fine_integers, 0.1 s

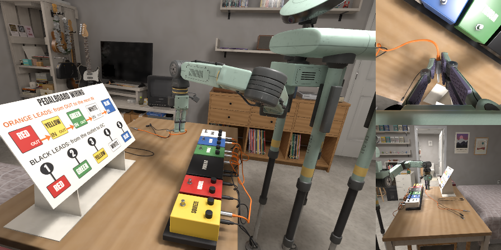R 636 2 906, 0 0 -100, -24 97 0, 12. Base. Camera 674 851 1216, -9 -94 -33, -100 7 5
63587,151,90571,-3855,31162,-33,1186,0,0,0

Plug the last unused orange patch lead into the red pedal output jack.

61769,2993,90572,-3174,31239,-34,23,1,2,0
